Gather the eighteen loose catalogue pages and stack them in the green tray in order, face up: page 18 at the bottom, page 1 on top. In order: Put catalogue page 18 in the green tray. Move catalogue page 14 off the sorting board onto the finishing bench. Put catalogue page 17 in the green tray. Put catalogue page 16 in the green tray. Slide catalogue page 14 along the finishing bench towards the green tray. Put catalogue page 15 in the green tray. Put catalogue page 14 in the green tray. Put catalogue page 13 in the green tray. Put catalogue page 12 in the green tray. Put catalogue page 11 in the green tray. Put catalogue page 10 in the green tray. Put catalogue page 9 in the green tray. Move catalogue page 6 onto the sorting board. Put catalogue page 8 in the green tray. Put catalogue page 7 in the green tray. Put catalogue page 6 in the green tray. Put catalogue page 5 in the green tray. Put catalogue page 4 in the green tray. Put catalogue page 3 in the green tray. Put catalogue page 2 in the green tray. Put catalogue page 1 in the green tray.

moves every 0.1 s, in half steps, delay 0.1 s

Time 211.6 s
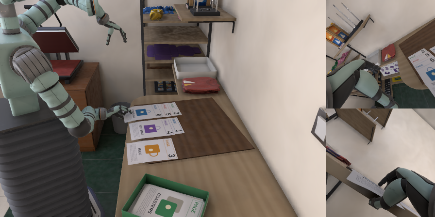C530 R449685553579559519561421491023t513515605i513563605m505537563e409653477 L436593585500600500416500445081t513510603i518411604m503410605e360542621

hold
Rt500503500i500497500
R500492500t500506500i500494500
R500486500
R497480499t500505500i500494500
R497474497t500504500i500494500e507496496
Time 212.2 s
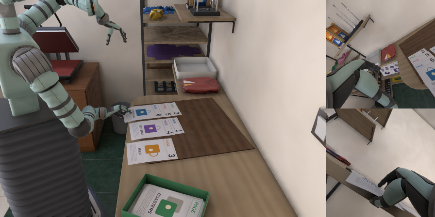C530 R449684554579559519561421491016t513519605i513559606m505537563e409653477 L436593585500600500416500445081t513510603i518411604m503410605e360542621

R497472497t500504500i500494500
R497472497t500504500i501494500
R497478497t500504500i501494500
R496482499t500505500i501494500
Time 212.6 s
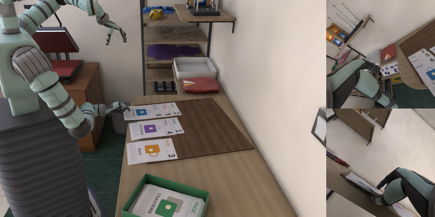C530 R448678553579559519561421491008t513524605i513552606m505537563e410653475 L436593585500600500416500445081t513510603i518411604m503410605e360542621

R496484499t500505500i501494500
R497486499t500505500i501494500
R497488499t500505500i501494499
R497490499t500505500i501493498
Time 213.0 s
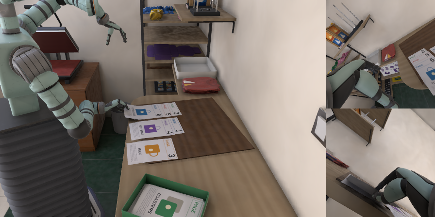C530 R448675553579559519561421491000t513529605i514546606m505537563e410653474 L436593585500600500416500445081t513510603i518411604m503410605e360542621

R497490499t500505500
R500484500t500507500
R504466501501500496500t500505499
R513448502501500491500t500507498i500494498m500500498
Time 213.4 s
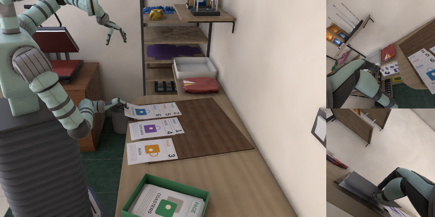C530 R448673553579559519561421491000t513531606i515542605m505537563e410653474 L436593585500600500416500445081t513510603i518411604m503410605e360542621

R525428504504500488500t500508497m500500497e526490502
R536412507506500485500e537484504
R547410510503498484500i501494498m500500498e546478506
R557412513503494484500m500500498
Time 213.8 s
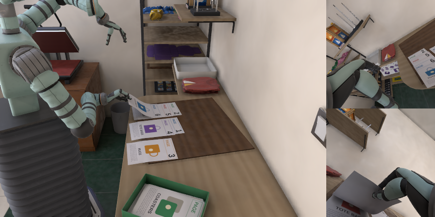C530 R453658555583552521555417489000t512531606i514542605m505537560e414651474 L436593585500600500416500445081t513510603i518411604m503410605e360542621

R566418510504492486500
R573426503503490491500
R578430489502488493500
R580434467503486495500e577436447
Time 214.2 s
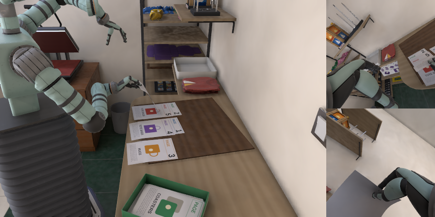C530 R468640557586543526547412490000t512530606i514542605m505537558e428643473 L436593585500600500416500445081t513510603i518411604m503410605e360542621

R558440428e557444418
R534448394501500497500e529456398
R523458379499506498500e512460391
R522468375500508500500e502454392
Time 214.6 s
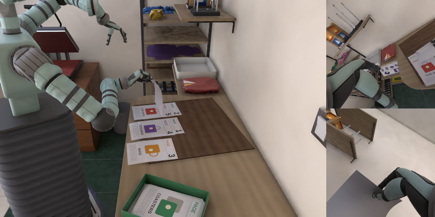C530 R482627543585541532545411492000t512530606i514542605m505537558e440631456 L436593585500600500416500445081t513510603i518411604m503410605e359542621

R522476377500510500500e494446392
R524478376499512498500e487436397
R524482374499512498500e482426401
R521486373500514500500e477416406
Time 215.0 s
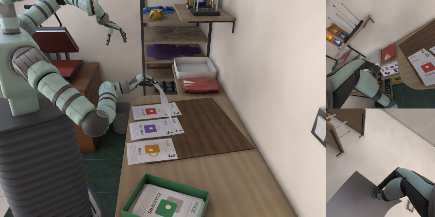C530 R488621515587541527545411490000t512530606i514542605m505537558e440618431 L436593585500600500416500445081t513510603i518411604m503410605e359542621

R521488373500514500500
R521488373501514497500
R521492373502516499500
R521496373500518500500
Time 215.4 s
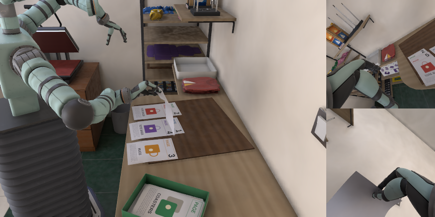C530 R493619487589541520544411486000t512530606i514542605m505537558e434597412 L436593585500600500416500445081t513510603i518411604m503410605e359542621

R521498373501522502500
R519498372499528504500
R517498372499534504500
R515498375500538506500
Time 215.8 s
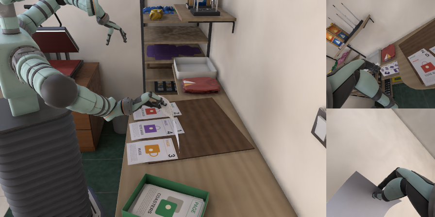C530 R498618458590542506543412479000t512530606i514542605m505537558e428575406 L436593585500600500416500445081t513510603i518411604m503410605e359542621

R515498375501538508500
R515498375501538508500
R517498372500534506500
R519498372500528506500
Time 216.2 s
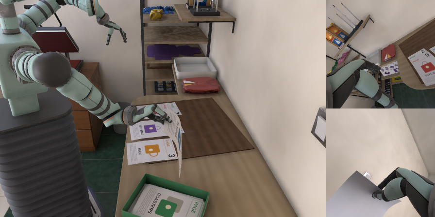C530 R502619430586547483540415467000t512530606i514542605m505537558e426562408 L436593585500600500416500445081t513510603i518411604m503410605e359542621

R519502378499518504500
R522504389501510502500
R526510407500506500500
R524516427
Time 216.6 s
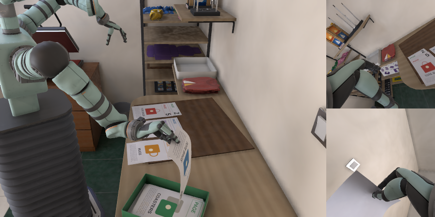C530 R508619404582550472538416462000t512531606i514542605m505537558e425557410 L436593585500600500416500445081t513510603i518411604m503410605e359542621

R513512458
R501504485
hold
hold
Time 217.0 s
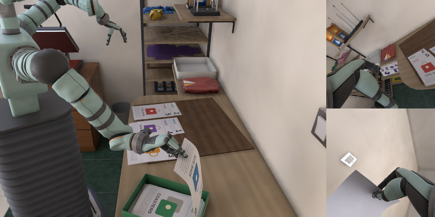C530 R512622394582550471538416461000t512531606i514542605m505537558e425561408 L436593585500600500416500445081t513510603i518411604m503410605e359542621

hold
hold
hold
hold
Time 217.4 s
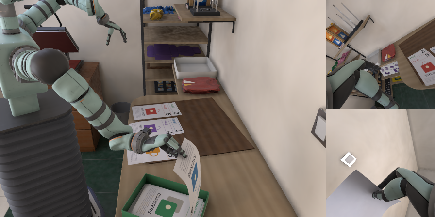C530 R512622394582550471538416461000t512531606i514542605m505537558e425561408 L436593585500600500416500445081t513510603i518411604m503410605e359542621

hold
hold
hold
R493500492
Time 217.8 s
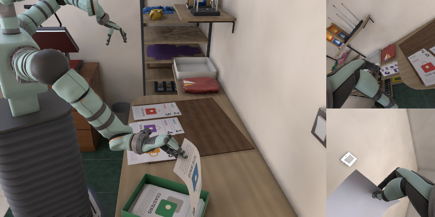C530 R512622394582550471538416461000t512531606i514542605m505537558e425561408 L436593585500600500416500445081t513510603i518411604m503410605e359542621

R491510484
R492544488
R487574500
R458566520
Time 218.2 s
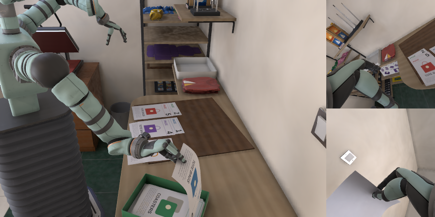C530 R511627392582550471538416461000t512531606i514542605m505537558e425565406 L436593585500600500416500445081t513510603i518411604m503410605e359542621

R426544537500502500500
R413536544
R415544543501500502500
R428558537503500508500
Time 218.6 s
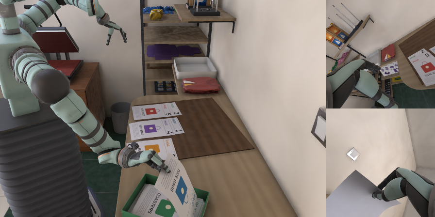C530 R498640398581550470538416461000t512531606i514542605m505537558e424573404 L436593585500600500416500445081t513510603i518411604m503410605e359542621

R442572530504502513500
R461584521509502520500
R477586514510500524500e497546499
R490570508508500523500
